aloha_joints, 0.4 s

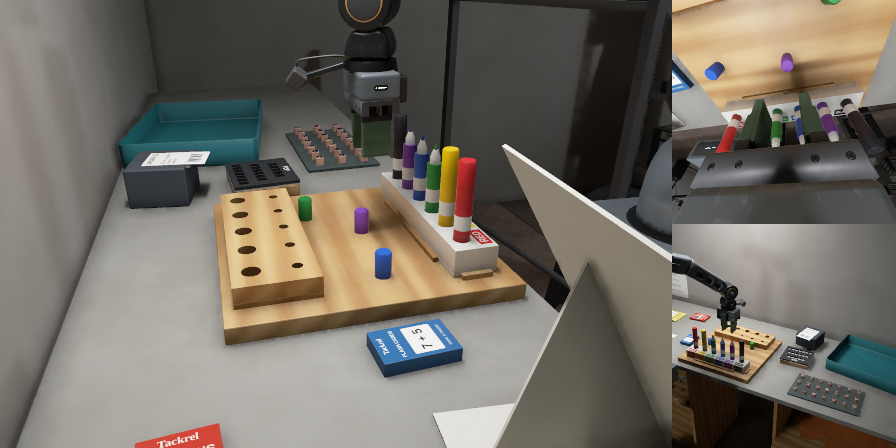R joints 26 20 108 0 53 -30, 444 -186 165, -1 0 -100, 7 -100 0, 36. Torso joints 464. Base. Camera 610 550 386, -14 -90 -42, -99 16 -2
[0.451, 0.344, 1.887, -0.002, 0.919, -0.518, 0.39, 0.464, 0.000, 0.000, 0.000]

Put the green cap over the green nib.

[0.491, 0.655, 1.537, -0.002, 0.948, -0.557, 0.39, 0.464, 0.000, 0.000, 0.000]
